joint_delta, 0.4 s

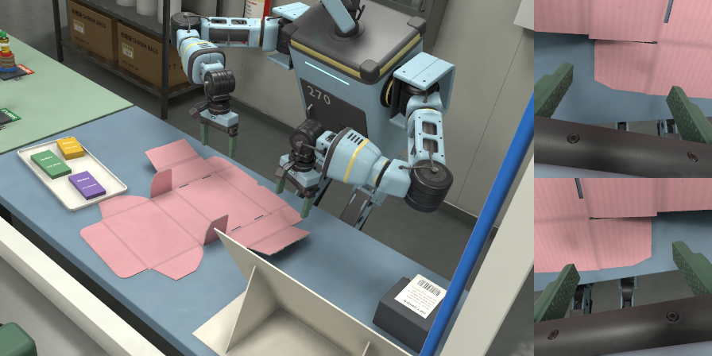R joints 115 43 -96 120 86 -80 70, 422 -152 58, -1 8 -100, 13 -99 -8, 100. L joints 100 44 -79 120 80 -92 67, 425 165 56, -1 -6 -100, -12 -99 6, 100. Torso joints 401. Base. Camera 1375 912 933, -62 -55 -56, -72 68 12

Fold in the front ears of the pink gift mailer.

R465477486480461522508500 L471480482480460522497500 B500500500
